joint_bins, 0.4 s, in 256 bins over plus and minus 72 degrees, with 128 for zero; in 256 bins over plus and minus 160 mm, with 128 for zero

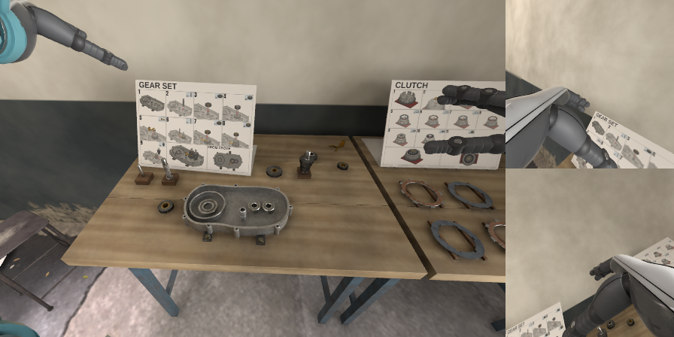R joints 41 16 0 134 48 -70 71, 504 -109 367, 27 95 -17, 94 -22 27, 96, tips 15 -12 123, 21 106 124, 4 106 125. L joints 34 90 23 143 53 -102 125, 425 420 424, 84 -6 -54, -21 -95 -23, 96, tips 15 12 123, 21 -106 124, 4 -106 125. Torso joints 255. Base. Head 23 41. Camera 166 33 498, 70 29 -65, 39 -92 0

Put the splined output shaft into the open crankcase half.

128 128 128 128 128 128 128 255 128 128 128 128 128 128 128 128 128 128 128 128 128 128 128 128 255 128 128 128 128 128 128 128 128 128 128 163 112 146 128 128
